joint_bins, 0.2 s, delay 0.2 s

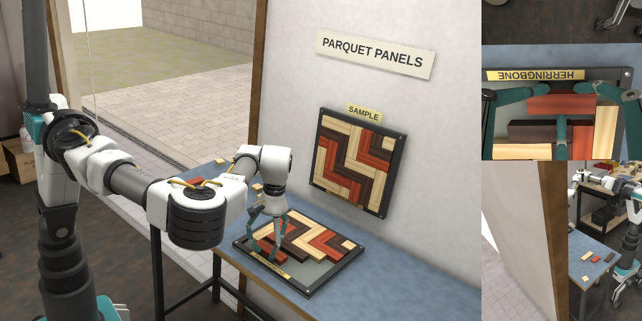R joints 114 81 -114 123 88 -82 -27, 476 -419 27, 1 0 -100, 36 93 1, 45, tips 0 -27 199, 24 13 199, -29 16 200. Torso joints 267. Base. Camera -162 -1114 797, 53 71 -46, 81 -58 5

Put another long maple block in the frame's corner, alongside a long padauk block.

125 133 128 132 117 139 128 82 128 126 128 129 129 128 128 128 128 128 128 128 128
